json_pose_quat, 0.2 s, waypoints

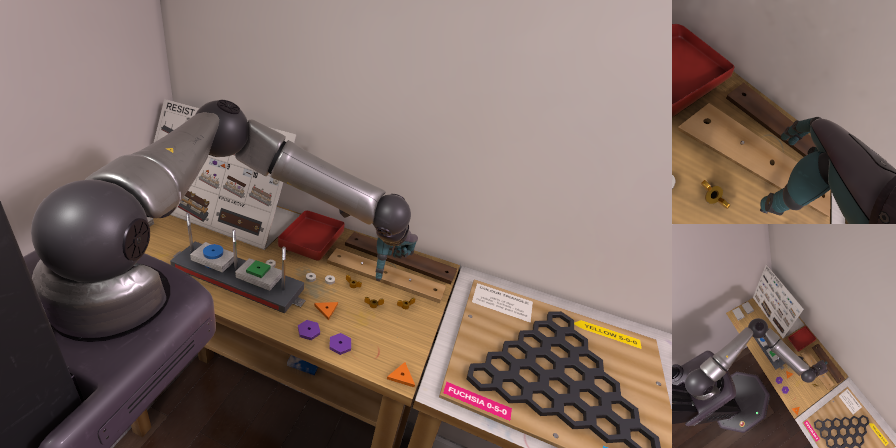R 607 -219 49, 0 1 -100, 100 0 0, 84, tips 15 -3 125, 24 96 125, 7 96 125, -10 40 66, -22 39 59. Base. Camera -204 -398 700, 77 30 -56, 41 -91 8
{"arm": {"position": [0.607, -0.219, 0.049], "rotation": [0.000, -0.707, -0.707, -0.003], "gripper": 0.084, "thumb": [0.015, -0.003, 0.125], "index": [0.024, 0.096, 0.125], "middle": [0.007, 0.096, 0.125], "ring": [-0.010, 0.040, 0.066], "little": [-0.022, 0.039, 0.059]}, "base": [0.000, 0.000, 0.000]}

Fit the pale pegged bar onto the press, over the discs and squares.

{"arm": {"position": [0.608, -0.219, 0.049], "rotation": [-0.003, -0.708, -0.706, -0.003], "little": [-0.021, 0.039, 0.059]}}
